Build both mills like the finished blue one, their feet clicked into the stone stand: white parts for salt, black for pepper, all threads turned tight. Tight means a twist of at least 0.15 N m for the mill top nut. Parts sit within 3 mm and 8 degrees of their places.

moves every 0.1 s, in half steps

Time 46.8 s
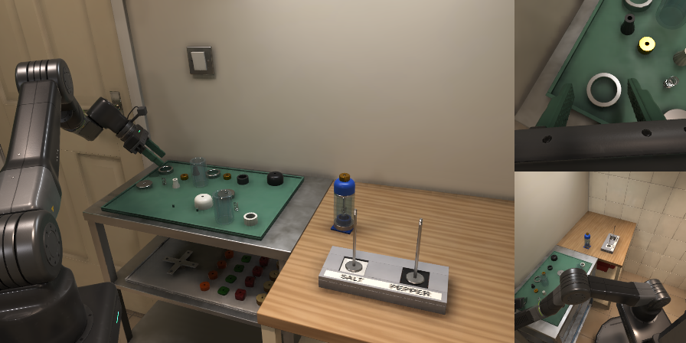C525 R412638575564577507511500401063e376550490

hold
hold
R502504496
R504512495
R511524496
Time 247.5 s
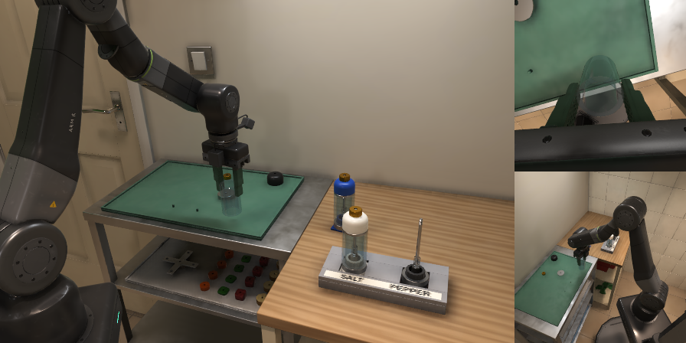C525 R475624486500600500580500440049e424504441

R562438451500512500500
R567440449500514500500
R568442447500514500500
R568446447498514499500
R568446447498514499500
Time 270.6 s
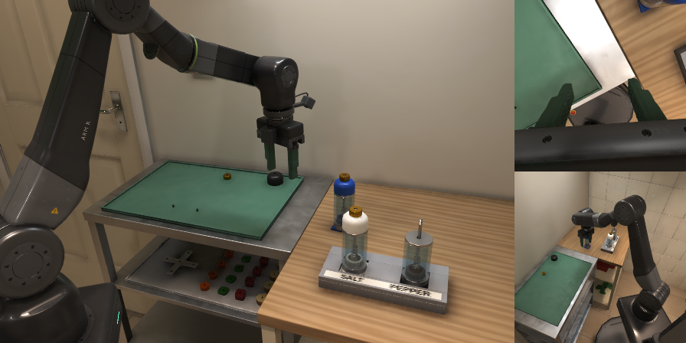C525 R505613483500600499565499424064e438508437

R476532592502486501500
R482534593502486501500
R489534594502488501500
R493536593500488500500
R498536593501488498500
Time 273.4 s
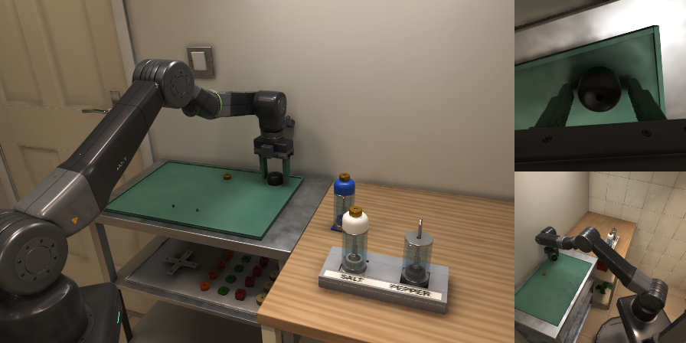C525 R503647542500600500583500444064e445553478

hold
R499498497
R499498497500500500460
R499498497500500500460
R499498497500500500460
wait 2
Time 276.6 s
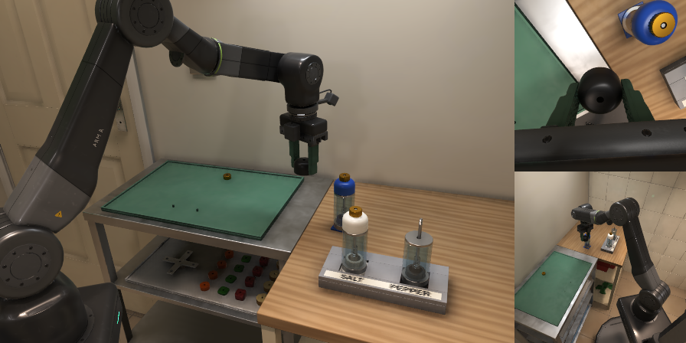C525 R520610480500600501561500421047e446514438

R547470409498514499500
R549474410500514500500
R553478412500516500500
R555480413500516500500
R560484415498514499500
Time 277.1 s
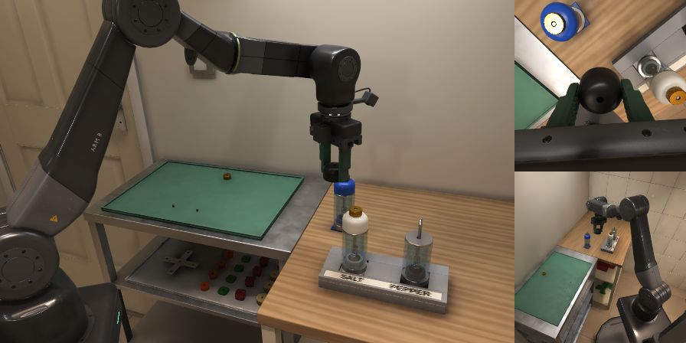C525 R535604456500600500549500413047e453513427

R562488416498514499500
R566492418500514500500
R567494418500514500500
R567498420500514500500
R566502422499516497500
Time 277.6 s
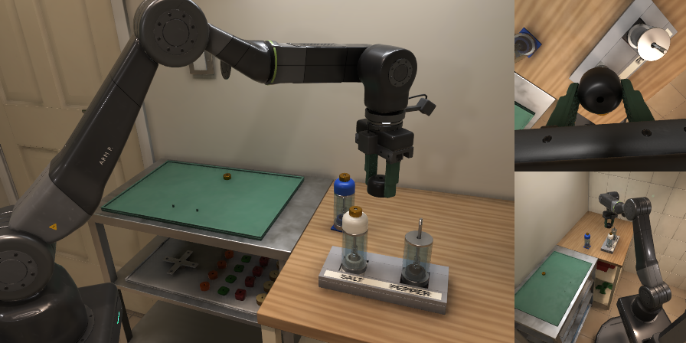C525 R553602433499600500537500407047e465520419

R562508425499514497500
R555512435500512500500
R538518455500508500500
R520518476
R506510492499502497500
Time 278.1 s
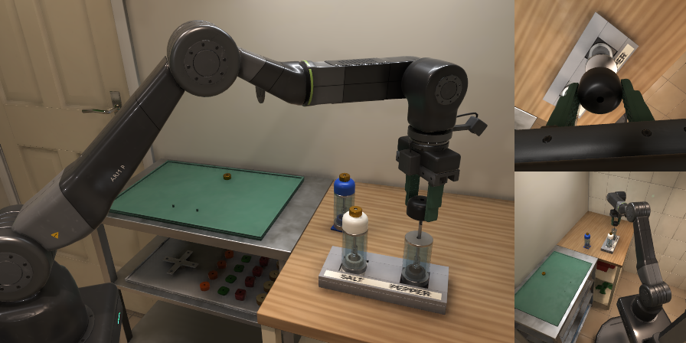C525 R566607419499600500528500404047e476529414

hold
hold
hold
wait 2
R496498500
hold
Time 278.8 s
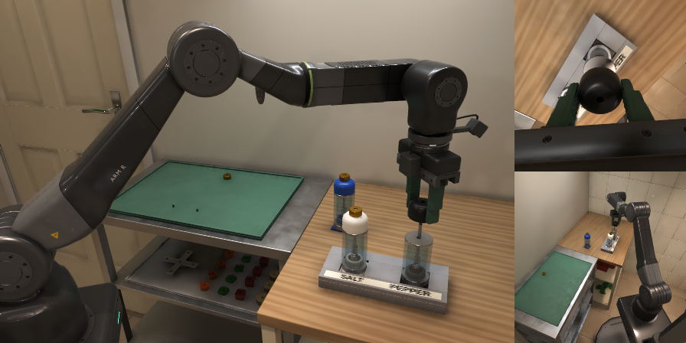C525 R566607418500600500528500404047e475529413

R497498501
hold
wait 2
R498510499
R498518499
R498514499
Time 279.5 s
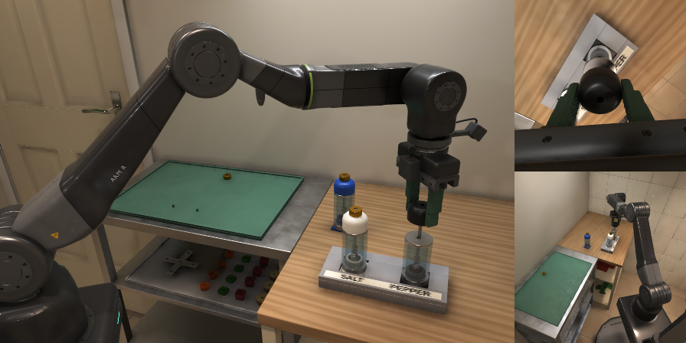C525 R566609419500600500528500404047e476530414

hold
hold
hold
R498506499
R498516499
R498530499
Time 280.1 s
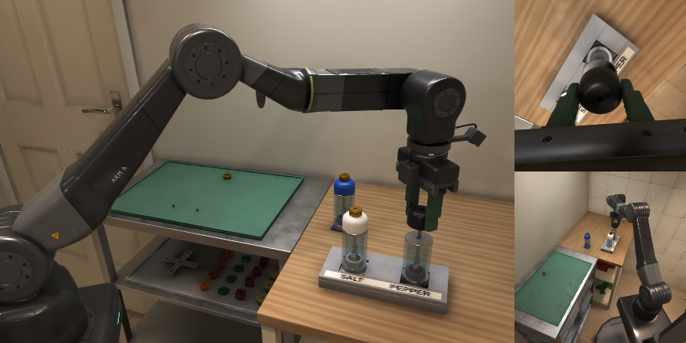C525 R566612419500600500528500404047e476530414

R497536501
R497532501
R498520499
hold
hold
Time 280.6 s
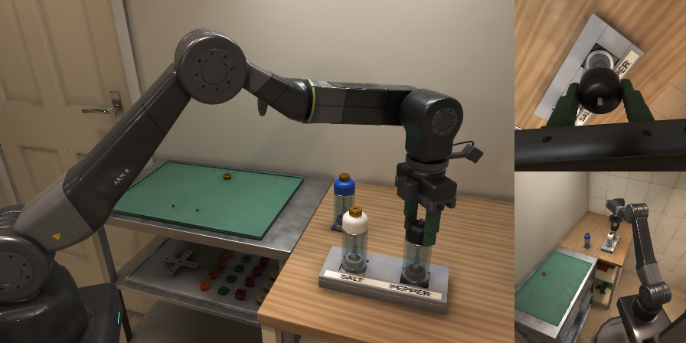C525 R566619419500600500528500404047e478532414

R498500499
hold
hold
hold
R498500499500500500516
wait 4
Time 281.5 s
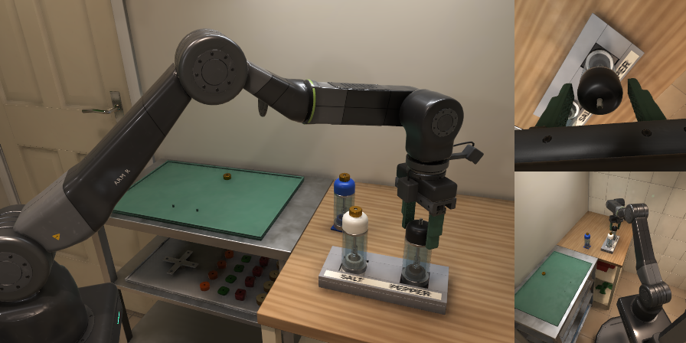C525 R566619419500600500528500404063e478532414

hold
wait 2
R497484501
R497466501
R497438501
R492418507500498500500
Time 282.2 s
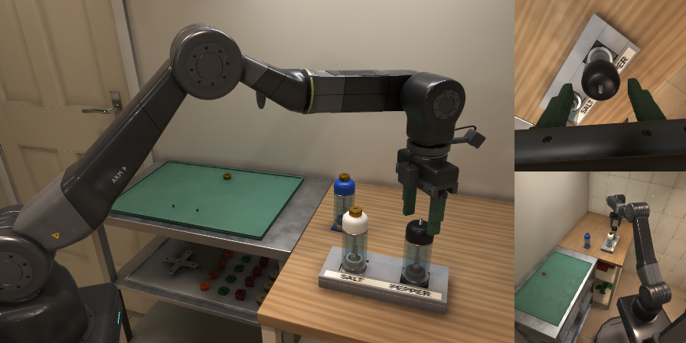C525 R566612419500600500528500404063e476530414

R476420529500492500500
R458436554500486500500
R444464571500482500500
R438490580500480500500
R435504585500478500500
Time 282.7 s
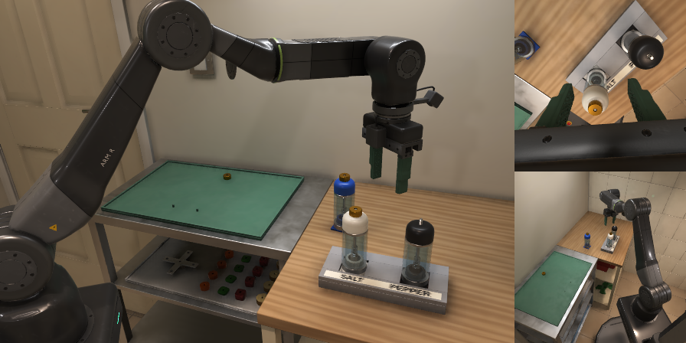C525 R553599436500600500542499409063e465520419

R435508585500478500500
R434508582502478501500
R434510582502478501500
R436512583500478500500
R436514583500478500497
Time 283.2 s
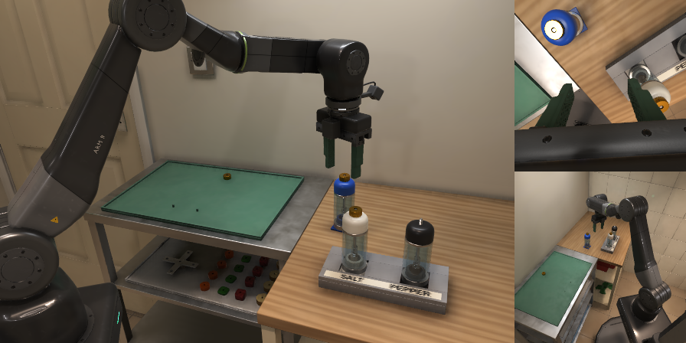C525 R536602460500600499561499420063e454514429

R436514583502478501500
R437516581502478501496
R437518581500478500500
R437520581500480500500
R435522581500480500500
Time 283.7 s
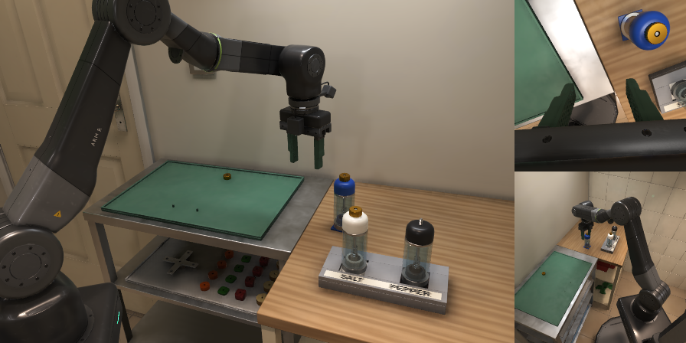C525 R519608483500600499575499434059e446513438

R436524579502478501496
R438524580502478501500
R438526580500480500500
R438528580500480500500
R439530578502478501496
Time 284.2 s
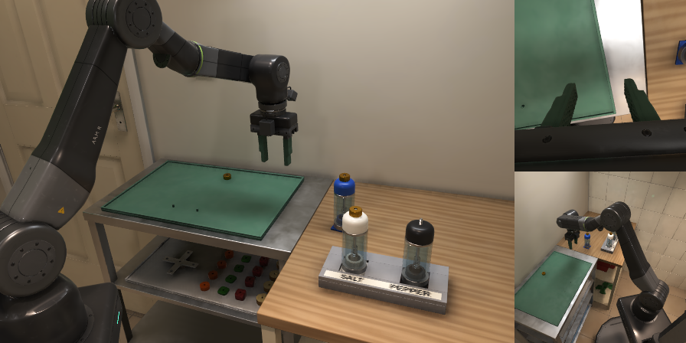C525 R502616506500600499587499451051e439516450

R439530578502478501500
R439532578502480501497
R441534579500480500500
R441536577500480500497
R440538576502480501500
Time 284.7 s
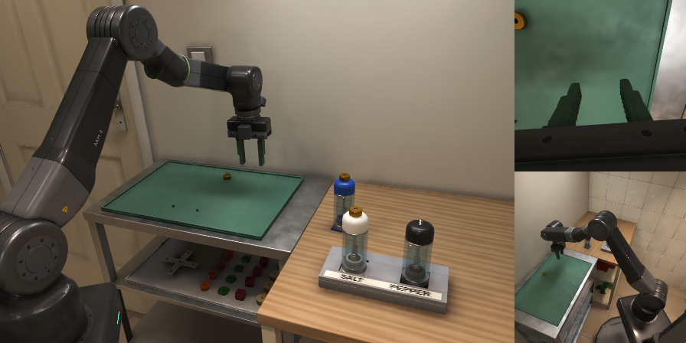C525 R485626528500600499595500469045e433524463

R440538576502480501497
R442540575502480501500
R442542575500480500497
R444540571501480498500
R449536565503482499500
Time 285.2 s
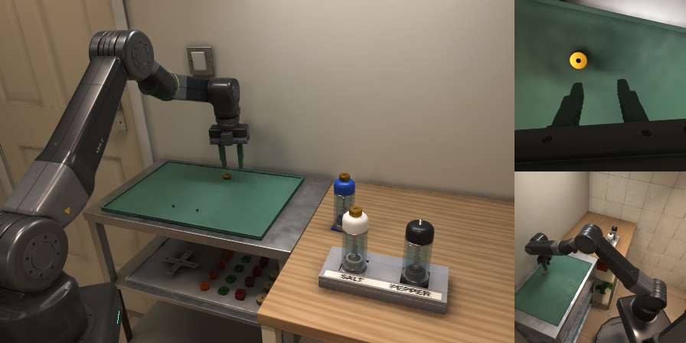C525 R470637549500600499599499488039e426536477

R462526545502488501500
R477514527502492501500
R489504510
hold
R499498497
hold
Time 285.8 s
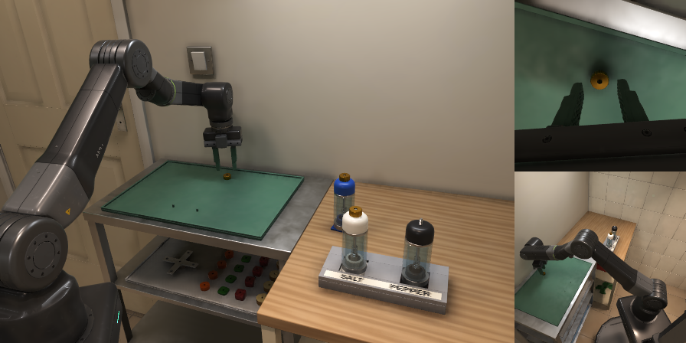C525 R466640555500600500600500493039e424542482

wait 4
R500498496
hold
hold
hold
R498504499
R498512499
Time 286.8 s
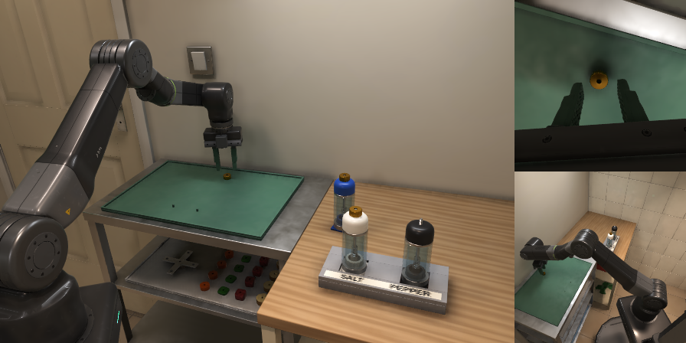C525 R466641554500600500600500493039e424542482

R498522499
R498528499
R498524499500500500500
R498516499
hold
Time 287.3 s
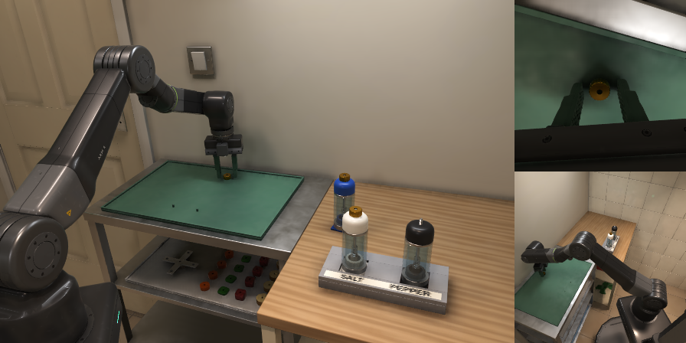C525 R465647555500600500600500493039e424545484

R499500497
R499498497500500500460
hold
hold
hold
hold
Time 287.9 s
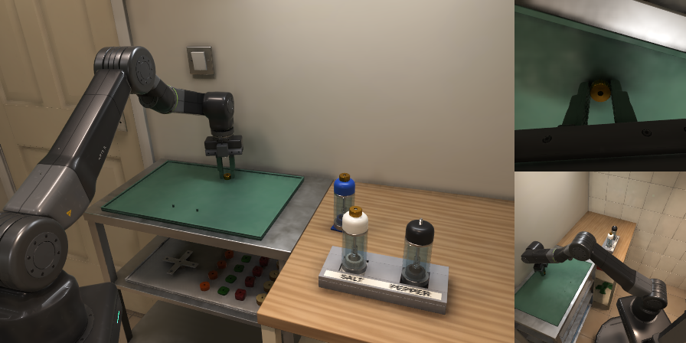C525 R465648555500600500600500493024e424545484

hold
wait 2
R501486492500498500500
R507470484500496500500
R524454467500490500500
R537446447500482500500
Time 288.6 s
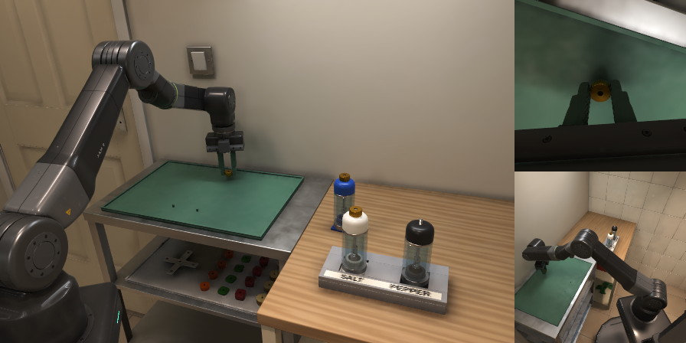C525 R468642551500600500600500497023e425541481

R548444432500476500500
R553448425500474500500
R555452422500474500500
R556452420498474499500
R556454420498474499500
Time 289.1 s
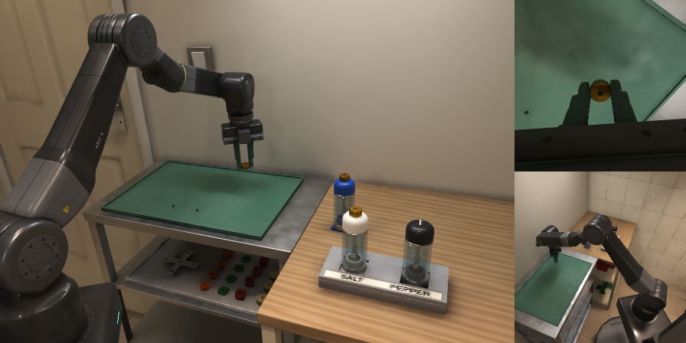C525 R481630533500600500598500519023e431527467

R556456420500472500500
R556458420500472500500
R557458418500474500500
R558462419500474500500
R559464417498472499500
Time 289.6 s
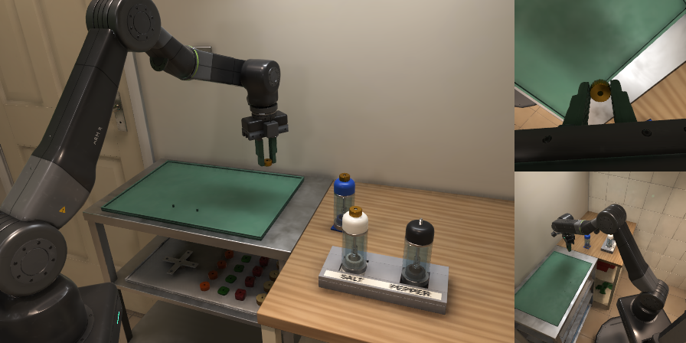C525 R499618509499600500589501546023e438518453

R559466417499472497500
R559468417501472498500
R560470415500472500500
R560472415500470500500
R560474415500470500500
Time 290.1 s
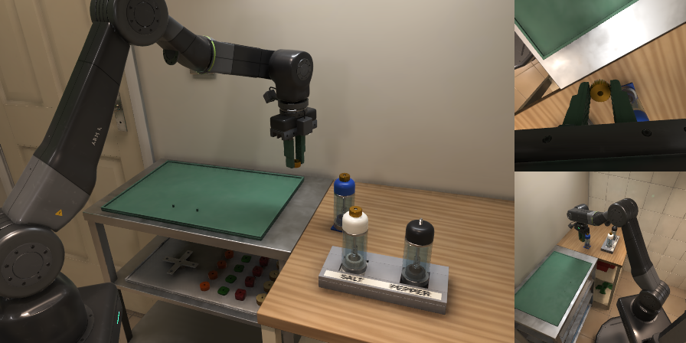C525 R514610489500600500575500566023e444514441

R558476414498472499500
R561480413498472499500
R561482413500470500500
R561484413500470500500
R561486413501472498500
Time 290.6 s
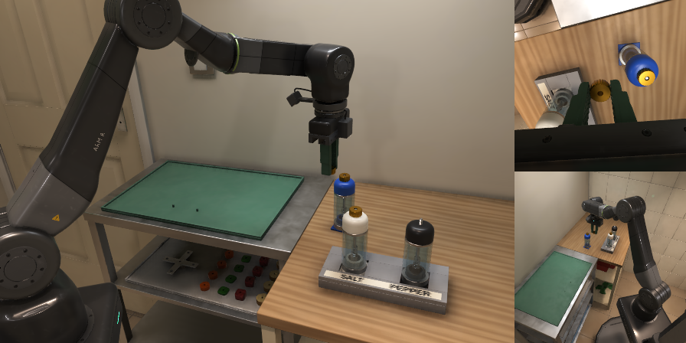C525 R533605463499600500551500586023e452514431

R561488413501472498500
R561490413498470499500
R563494414498470499500
R563496414500470500500
R561498413500470500500
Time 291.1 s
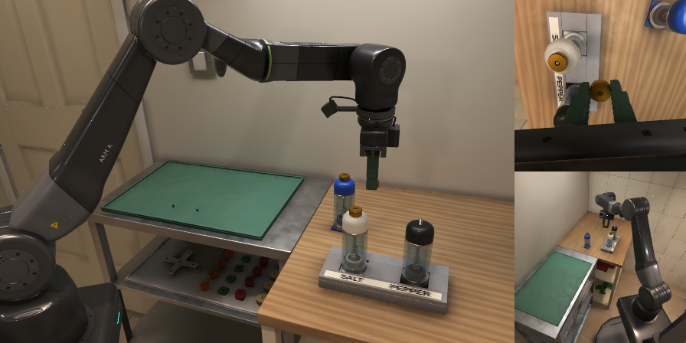C525 R551603439500600500524500597023e463519422

R560500415501472498500
R557506418501474498500
R551514426500476500500
R536518450498482499500
R518518475498490499500
